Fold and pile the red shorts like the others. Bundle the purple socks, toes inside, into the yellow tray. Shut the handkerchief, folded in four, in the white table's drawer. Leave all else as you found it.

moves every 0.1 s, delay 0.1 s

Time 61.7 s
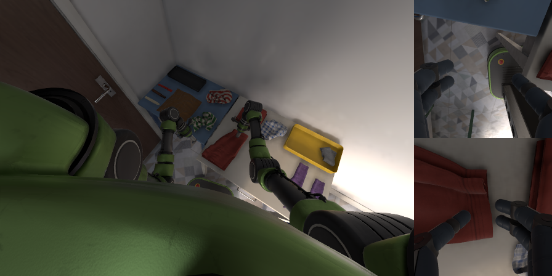C567 R559713353508599512553485583032t500475645i512524647m488524647e561643275 L471702335498600501588502453075t500547646i512455646m488455647e454654256

hold
R501500499499500501500
hold
hold
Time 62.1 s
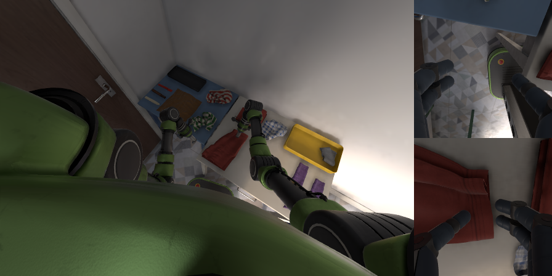C567 R559713353507599510553488584032t500475645i512524647m488524647e561641277 L470702335498600501588502453075t500547646i512455646m488455647e454654256

hold
R500501500
R500502501
R500504503499500501500
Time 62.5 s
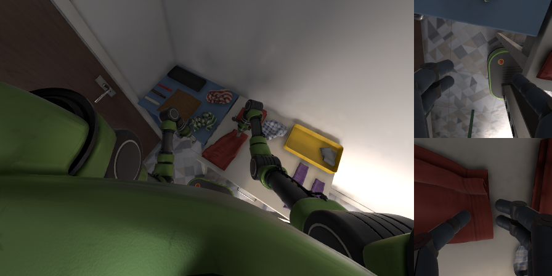C567 R559713353506599510553488584032t500475645i512524647m488524647e562641277 L470702335498600501588502453075t500547646i512455646m488455647e454654256

R500506504498500502500
R500508506497500502500
R501509506496500503500
R501510506496500503500
